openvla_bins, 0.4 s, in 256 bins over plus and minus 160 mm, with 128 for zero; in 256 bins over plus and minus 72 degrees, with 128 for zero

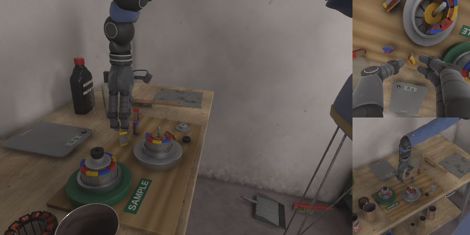R -163 11 650, -6 90 43, -2 43 -90, 33, tips 0 -28 176, 15 27 178, -15 26 178. Camera 399, 7 -90 -43

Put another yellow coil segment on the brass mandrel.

127 141 132 128 128 128 54 128 128 128 128 128 128 128 128 128
